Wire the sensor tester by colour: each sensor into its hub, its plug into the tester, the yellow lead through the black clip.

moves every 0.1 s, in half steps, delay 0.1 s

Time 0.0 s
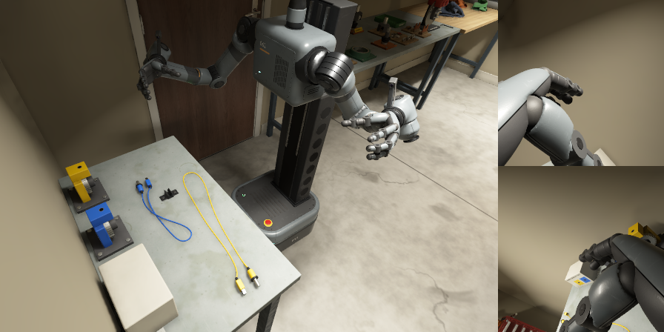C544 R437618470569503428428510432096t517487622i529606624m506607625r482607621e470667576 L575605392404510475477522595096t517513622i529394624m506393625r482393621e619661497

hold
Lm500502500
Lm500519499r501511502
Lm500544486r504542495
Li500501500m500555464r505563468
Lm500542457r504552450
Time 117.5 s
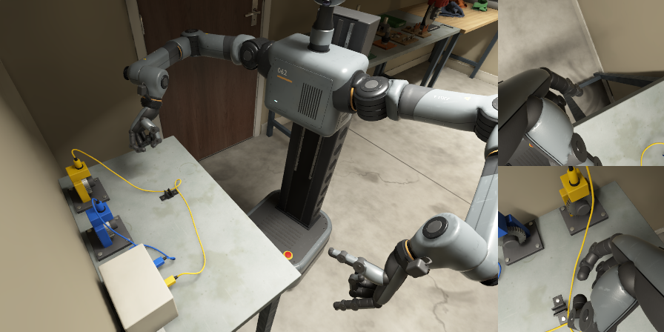C544 R431656426541571443412547494009t517529608i526564609m506544575r487541567e453615542 L555644318420544540478416549071t517513622i529395624m506456575r487460567e644584379

R468522538532442560500e503500503
R466518537533446555500e503500506
R466514537533450550500e505504507
R468512535532456543500e505502507
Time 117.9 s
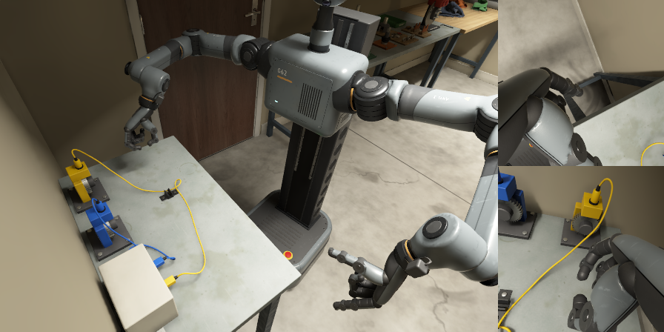C544 R423661436522595477408512462009t517529608i526564609m506544575r487541567e454615544 L555644318420544540478416549071t517513622i529395624m506456575r487460567e644585379

R471508528528464534500e502498504
R477504522522474526500e501502501
R485502513513484518500e501500501
R495500506506492508500
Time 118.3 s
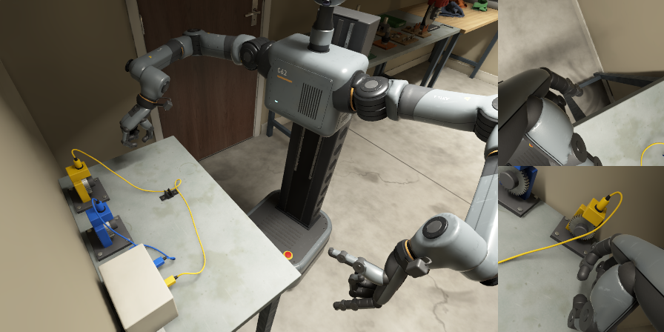C544 R417663442502600498418501443009t517529608i526564609m506544575r487541567e454615545 L555644318420544540478416549071t517513622i529395624m506456575r487460567e644584379

hold
hold
R500500500
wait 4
L490502507496504499500t500497501i500503501
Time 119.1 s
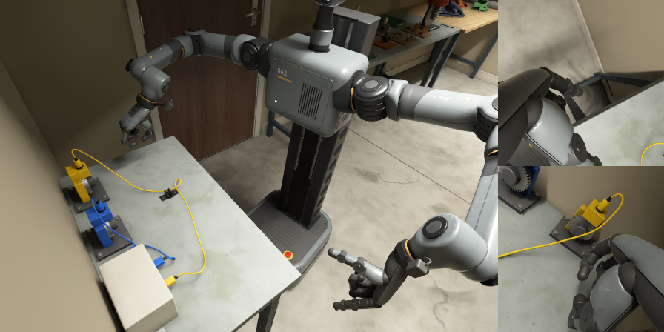C544 R416663443500600500419500441009t517529608i526564609m506544575r487541567e454615545 L555644318420544540478416549071t517513622i529395624m506456575r487460567e644584379

L477506517493508496500t500494502
L459508530487516493500i500504501
L447512540483522492500t500494501i499506500
L438514546478524491500t500496500
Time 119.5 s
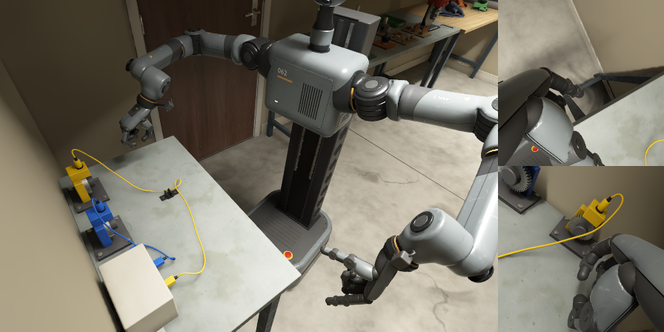C544 R416663443500600500419500441009t517529608i526564609m506544575r487541567e454615545 L550646321423548542479419555065t517508623i529398625m506456575r487460567e643585379

L433516550478526491500t500495501i500503501m500500499
L431516551478526491500t500499500i500502500m500500499
L433516550477526490500t500495500i500505500m500501500
L433516550477526490500t500497499i500503499m500500501
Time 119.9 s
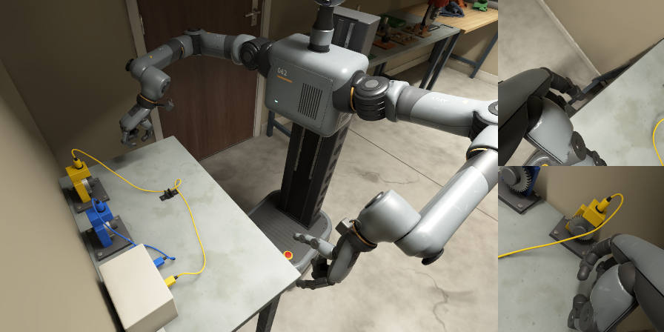C544 R416663443500600500419500441009t517529608i526564609m506544575r487541567e454615545 L537650332435560547486430570057t517503624i528403626m506456574r487460567e639586375

L433516552477526490500t500497500i500504500
L433516552477528490500t500496498i500505498e455502469
L433516552478526491500t500494496i500505497
L431516551478526491500t500495495i500506494
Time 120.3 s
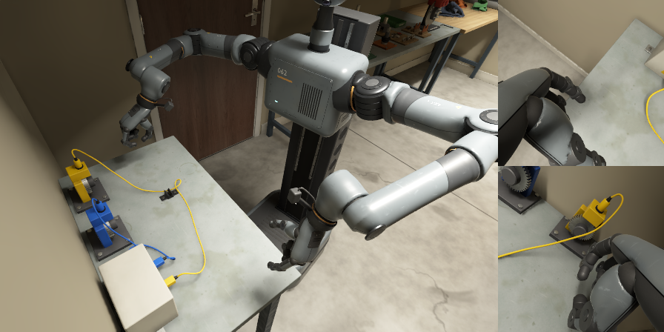C544 R416663443500600500419500441009t517529608i526564609m506544575r487541567e454615545 L523654344450573547497444583050t517499623i528410625m506456575r487460567e631587368

L433516552477526490500t500495493i500504493
L433516552476526491500t500496493i500504493
L433516552477526492500t500496493i500504493
L432516554478526491500t500495493i500505493
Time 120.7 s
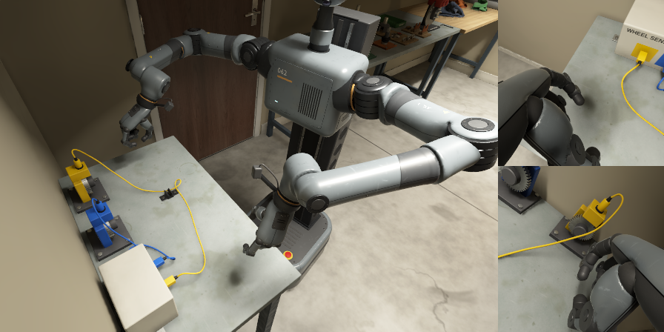C544 R416663443500600500419500441009t517529608i526564609m506544575r487541567e454615545 L509658355464583542511459591038t517491616i527417617m506456575r487460567e617589362

L433516555477526490500t500495494i500505494e413498482
L434516554477526490500t500495496i500505497e409494490
L432516554477526490500t500495498i500504499
L434516554478526491500t500496499i500505500
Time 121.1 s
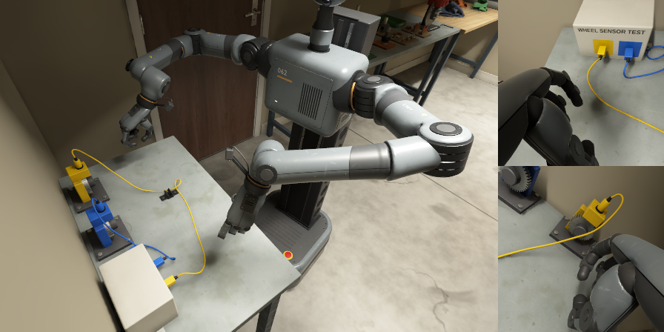C544 R416663443500600500419500441009t517529608i526564609m506544575r487541567e454615545 L495662367477592533527473592029t518485608i527423609m506456575r487460567e599589358

L433516555478526491500t500495500i500505500
L434518554476526491500i500505500
L433518555476526491500t500494500i500505500
L433516555478526491500t500492500i500505500
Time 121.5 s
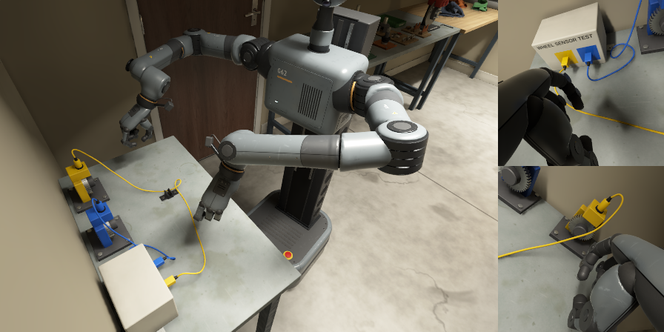C544 R416663442500600500419500441009t517529608i526564609m506544575r487541567e454615545 L482666378489597520544486589021t518480608i526429609m506456575r487460567e579590360

L437518554478526491500t500493500i500505500
L443524548480524492500t500499500i500504500
L454530539483518495500t499500500
L471540525489512498500t500499500
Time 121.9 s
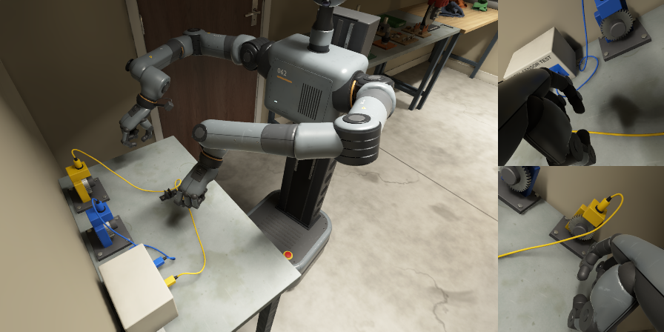C544 R416663443500600500419500441009t517529608i526564609m506544575r487541567e454615545 L469670389498600506560497580011t518473608i526435609m506456575r487460567e560591367

L485546513494506497500t500501500i500501500
L496540504t501498499i500503499m500500498r500500499
L500528500t500500499i500501500m500500499r500499500
L501514499t500498500i500499500
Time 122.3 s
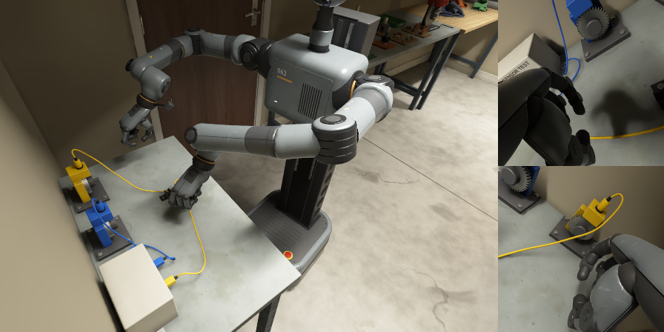C544 R416663443500600500419500441009t517529608i526564609m506544575r487541567e454615545 L464679393501600500564499577010t518473608i525437609m506456575r487460566e552596371

Lm500500501r500500501
hold
hold
L499506504
L499516507
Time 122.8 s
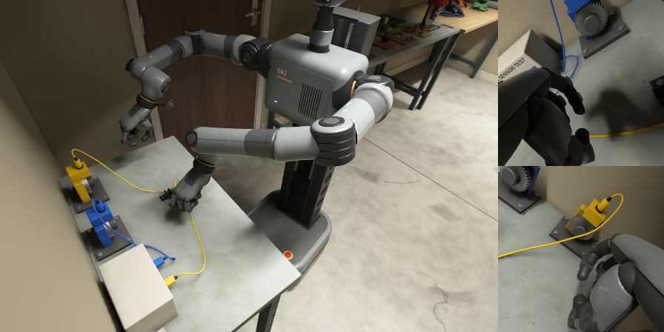C544 R416663443500600500419500441009t517529608i526564609m506544575r487541567e454615545 L465681393500600500564500577009t518471608i526436609m506456575r487460567e552597371

L498528511
L496534513
L499536510
L500530506
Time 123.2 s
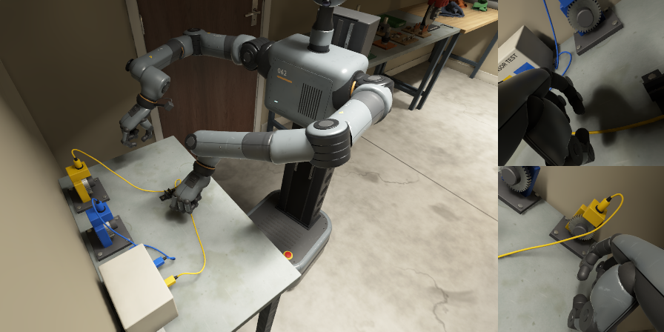C544 R416663443500600500419500441009t517529608i526564609m506544575r487541567e454615545 L464686395501600500564499577009t518471608i526436609m506456575r487460567e550600372

L501522501
L501514501
L500506500
hold
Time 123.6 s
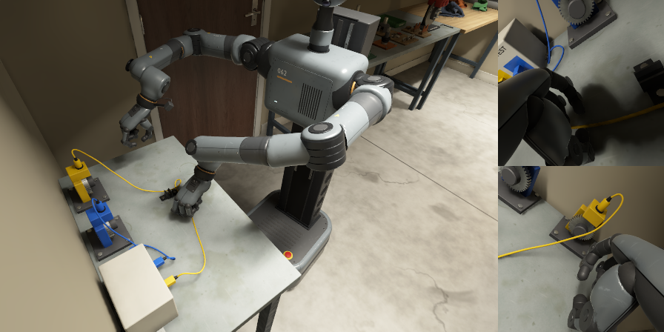C544 R416663443500600500419500441009t517529608i526564609m506544575r487541567e454615545 L464691396500600500564499577009t518471608i526436609m506456575r487460567e549603373

hold
hold
L500500500
hold
L500502500
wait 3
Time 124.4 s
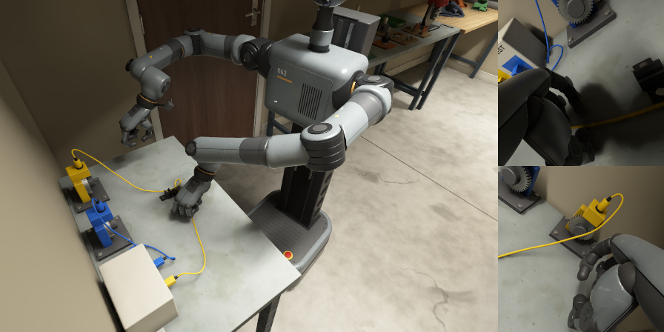C544 R416663443500600500419500441009t517529608i526564609m506544575r487541567e454615545 L464692396500600500564499577009t518471608i526436609m506456575r487460567e549603373

L501502501
hold
Lt500496500i500505500
hold
Li500505500
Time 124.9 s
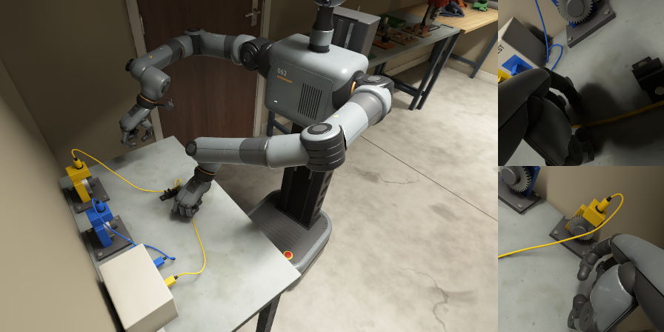C544 R416663443500600500419500441009t517529608i526564609m506544575r487541567e454615545 L464692396500600500564499577006t518469608i525438609m506456575r487460567e549603373

Lt500498500i500505500
Lt500498500i500505500
Lt500498500i500505500
Lt500497500i500505500
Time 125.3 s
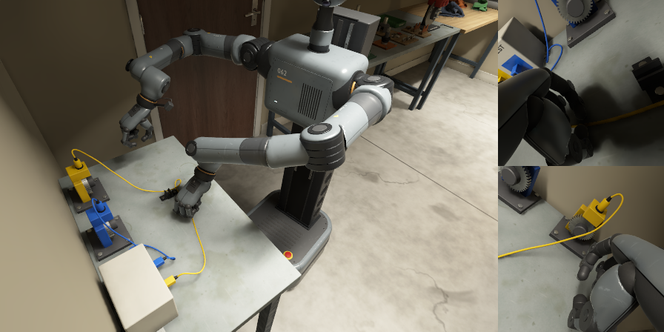C544 R416663443500600500419500441009t517529608i526564609m506544575r487541567e454615545 L464692396500600500564499577000t518466608i525444609m506456575r487460567e549603373

Lt500496500i500505500
Lt500496500
L500502500t500496500
Lt500496500
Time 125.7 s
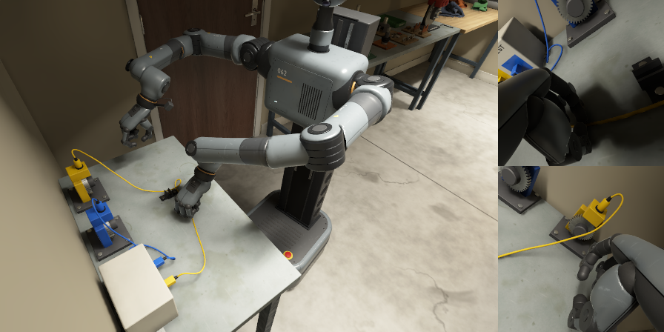C544 R416663443500600500419500441009t517529608i526564609m506544575r487541567e454615545 L464692396500600500564499577000t518463608i524449609m506456575r487460567e549603373

Lt500498499
Lt500497498i500504498m500500499r500500499
Lt501493496i500508495m500500497r500500497
Lt501489493i499511492
Lm500500497r500500497
Lm500500497r500500497
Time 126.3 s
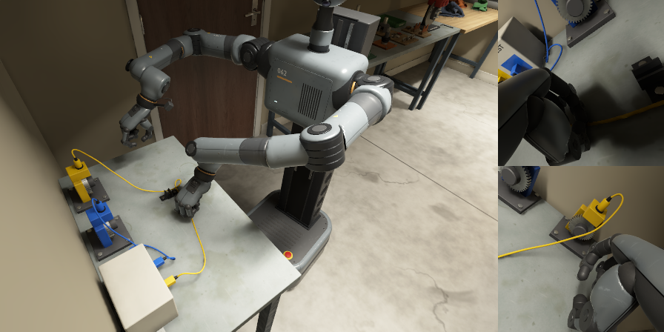C544 R416663443500600500419500441009t517529608i526564609m506544575r487541567e454615545 L464692396500600500564499577000t517459606i524452608m506456572r487460564e549603373

Lt502491496i499509494m500500497r500500497
Lt503491496m500500497r500500497
Lt503492497i499507496m500500497r500500497
Lt503494498i500504497m500500497
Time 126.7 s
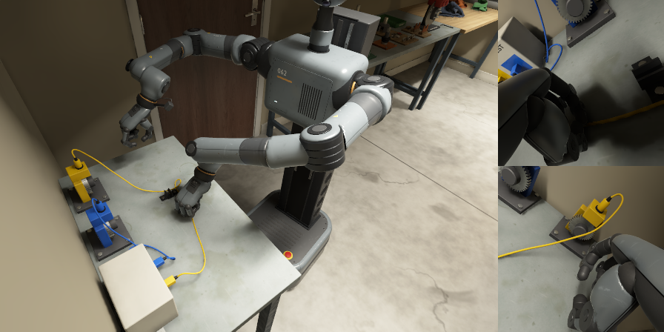C544 R416663443500600500419500441009t517529608i526564609m506544575r487541567e454615545 L464692396500600500564499577000t515459606i524452608m506456569r487460561e549603373

L500492500t503495498m500500497r500499498
L501482499t503496499i500503498m500500497r500499498
L503470497t502499499i500501499m500500497r500499497
L507462498t501500500i500499500m500499500r500499499
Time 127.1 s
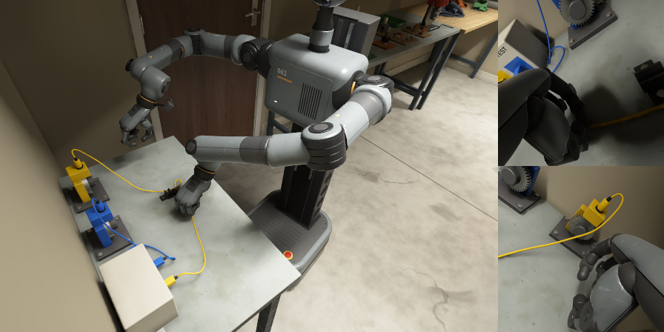C544 R416663443500600500419500441009t517529608i526564609m506544575r487541567e454615545 L464690395500600500564500577000t516459607i524451608m506456565r487459558e549602373

L521464495500498500500m500500503r500500502
L536470487500494500500i500500499r500500503
L554480479500490500500t501499499m500501503r500500503
L566486476500488500500r500500502
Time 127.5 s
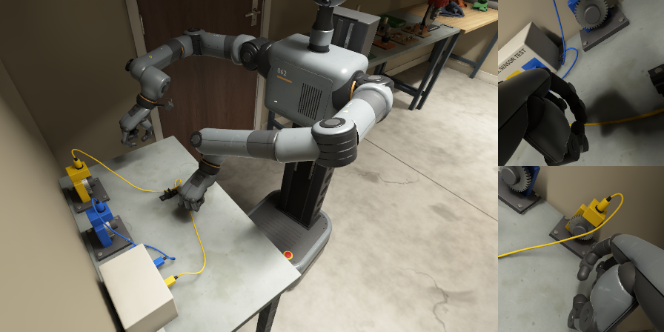C544 R416663443500600500419500441009t517529608i526564609m506544575r487541567e454615545 L470683393500600500562500579000t516460607i524449608m506456567r487458559e553597370

L568488476500486500500m500500501
L570488474500486500500
L571490476500488500500
L571490476499488499500
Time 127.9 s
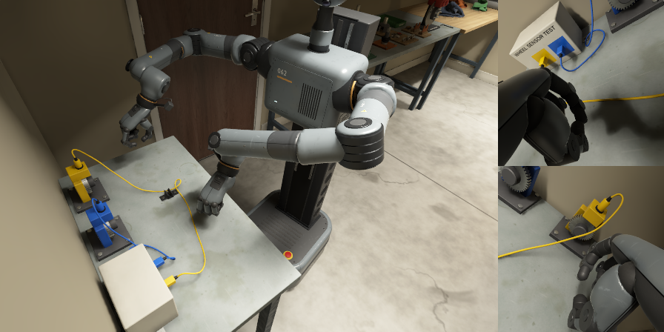C544 R416663443500600500419500441009t517529608i526564609m506544575r487541567e454615545 L485680388499600500554500584000t516460607i524449608m506456568r487458561e564593364

L570490474500486497500
L570490474501486499500
L568490476500488500500
L568490476500488500500
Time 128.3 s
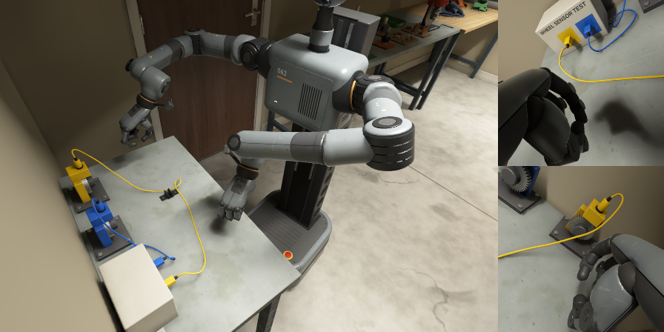C544 R416663443500600500419500441009t517529608i526564609m506544575r487541567e454615545 L499678382499600500545500589000t516460607i524449608m506456568r487458561e576589361

L568490476501488499500
L563490479500488497500
L547492484499490499500
L528496490500494500500
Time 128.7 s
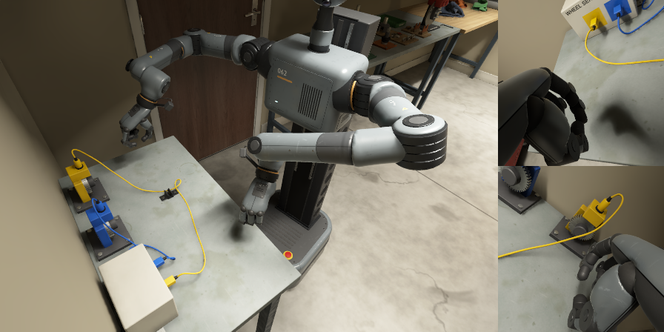C544 R416663443500600500419500441009t517529608i526564609m506544575r487541567e454615545 L513676377500600500537500593000t516460607i524449608m506456568r487458561e589586359

L507498495
L487500502
L469500507
L458500510
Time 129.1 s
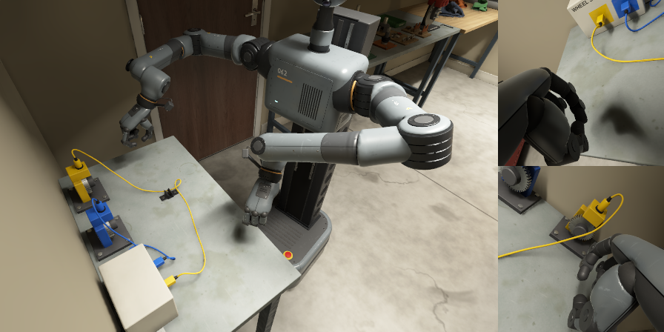C544 R416663443500600500419500441009t517529608i526564609m506544575r487541567e454615545 L514675376500600500536500593000t516460607i524449608m506456568r487458561e591585359

L454500509
L454500509
L465500509
L476500505
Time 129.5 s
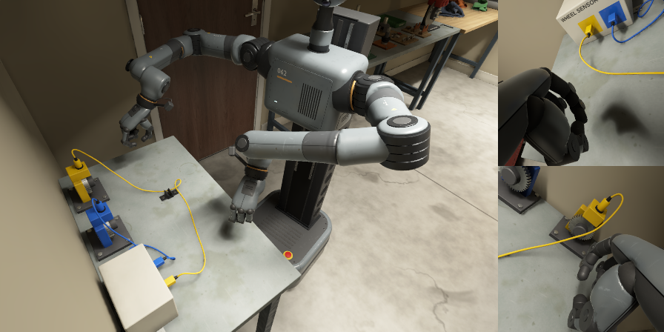C544 R416663443500600500419500441009t517529608i526564609m506544575r487541567e454615545 L504675379500600500536500593000t516460607i524449608m506456568r487458561e582587359

hold
hold
hold
hold
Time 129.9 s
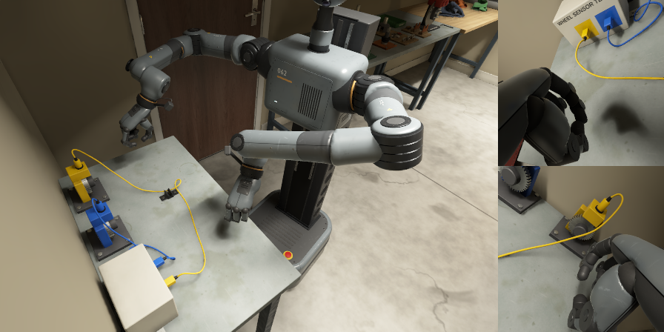C544 R416663443500600500419500441009t517529608i526564609m506544575r487541567e454615545 L502675379500600500536500593000t516460607i524449608m506456568r487458561e579588360

L487500505500504500500
L472500510500508500500t501500500i500499500m500500502r500501502
L450502516500514500500t501505501i501493501m500500504r500501504
L432504521500520500500t501504501i501494501m500500506r500501505
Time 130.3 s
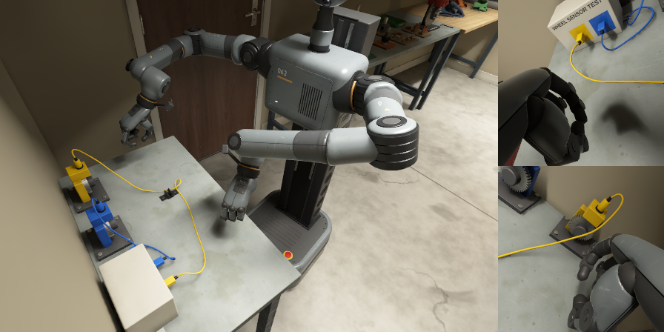C544 R416663443500600500419500441009t517529608i526564609m506544575r487541567e454615545 L498676381500600500540500592000t516460607i524449608m506456569r487459562e577588360

L420504527500524500500t501509501i501490501r500500504
L416502529500524500500t500503500i500497500
L418504528499524501500t500507500i500494500r500500501
L420506527499522501500
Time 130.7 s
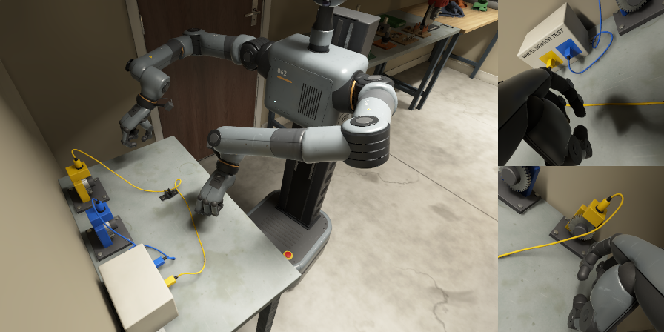C544 R416663443500600500419500441009t517529608i526564609m506544575r487541567e454615545 L481676387501600500555500584002t517467608i525440609m506456575r487459566e566591364

L429512524500518500500
L440516521501512501500
L460516514500506503500i500499500
L476512508
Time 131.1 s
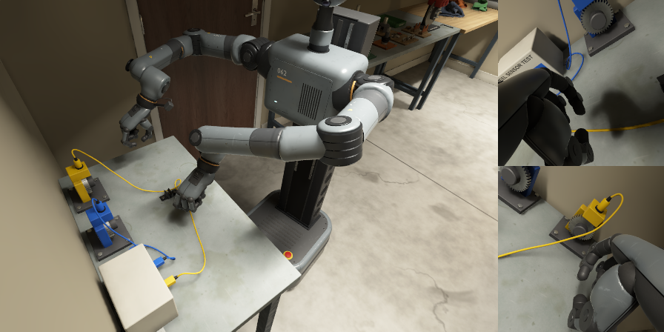C544 R416663443500600500419500441009t517529608i526564609m506544575r487541567e454615545 L467679392500600500564500577008t517471607i525436609m506456575r487460567e555595369

L490506505
hold
L500500500500500500500
hold
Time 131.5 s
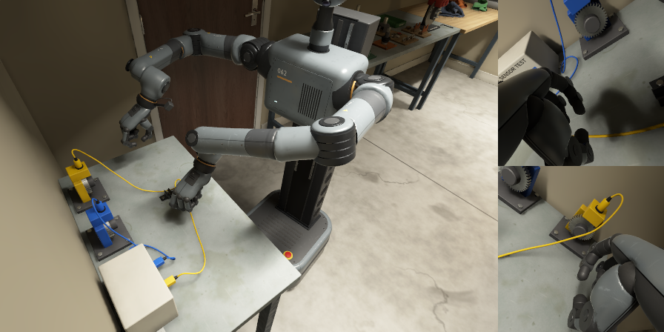C544 R416663443500600500419500441009t517529608i526564609m506544575r487541567e454615545 L465681393500600500564500577009t517471607i526436609m506456575r487460567e552597371

hold
L500506503
L499516507
L499530510
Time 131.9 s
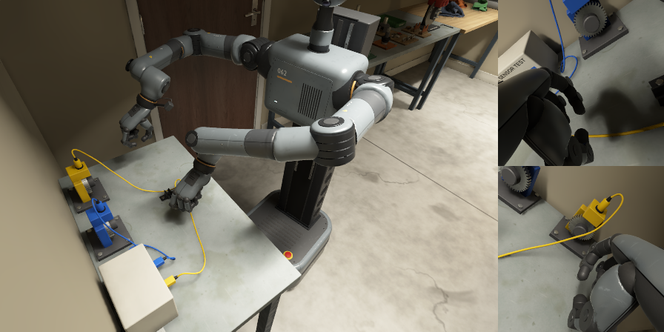C544 R416663443500600500419500441009t517529608i526564609m506544575r487541567e454615545 L464682393500600500564500577009t517471607i526436609m506456575r487460567e552597371

L498538511
L499536510
L499532507
L500522503
